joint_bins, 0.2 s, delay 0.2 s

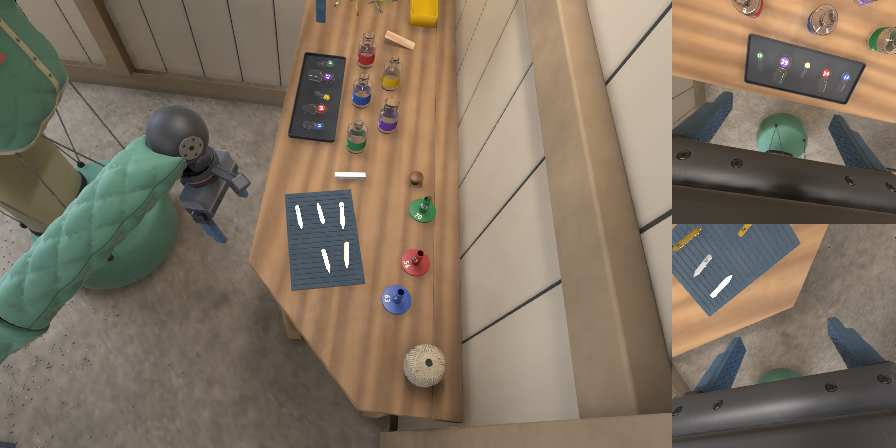R joints 83 57 -65 111 -102 104 -121, 758 -341 165, 23 -9 -97, -17 -98 5, 94. L joints 91 33 -65 84 87 -115 51, 868 177 255, 0 0 -100, 0 -100 0, 110. Torso joints 537. Camera 963 -695 880, -1 45 -89, 99 11 5

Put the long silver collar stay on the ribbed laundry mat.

130 112 123 114 110 124 137 172 128 128 128 128 128 128 128 255 128
